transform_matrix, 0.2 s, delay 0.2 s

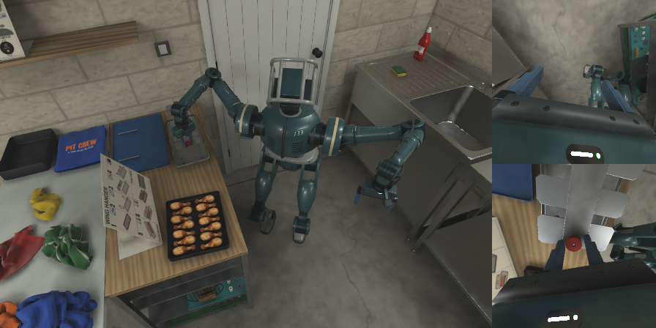R 174 -510 980, 0 -1 -100, -87 49 0, 37. L 351 411 1027, 0 0 -100, 0 -100 0, 110. Base. Camera 1111 195 1998, -63 -26 -73, -32 95 -6
right matrix: -0.488 -0.873 -0.004 0.174 -0.873 0.488 -0.008 -0.510 0.009 0.000 -1.000 0.980; gripper: 0.037
left matrix: 1.000 0.001 0.000 0.351 0.001 -1.000 0.000 0.411 0.000 0.000 -1.000 1.027; gripper: 0.110
base: 0.000 0.000 0.000

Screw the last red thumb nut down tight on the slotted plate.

right matrix: 0.353 -0.935 -0.006 0.173 -0.935 -0.353 -0.009 -0.511 0.007 0.009 -1.000 0.980
left matrix: 1.000 0.001 0.000 0.351 0.001 -1.000 0.000 0.411 0.000 0.000 -1.000 1.026
